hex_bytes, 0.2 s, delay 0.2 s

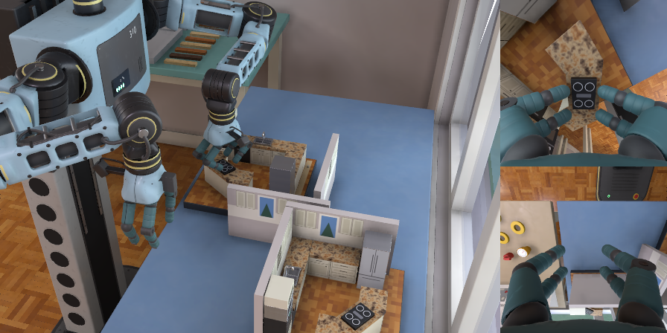R -175 667 740, 0 100 0, 26 0 96, 50, tips 19 -33 131, 19 33 131, -19 33 131, -19 -33 131. L -69 804 1113, -1 100 1, -78 0 -62, 31, tips 19 24 109, 19 -24 109, -19 -24 109, -19 24 109. Base. Camera 894, 0 59 81, 100 0 0

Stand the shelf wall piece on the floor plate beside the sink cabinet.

8008008008008008008AC8008008008008008008008008008008008007FA8087E5800800800B3D800800800800800800800800800800800800800800800
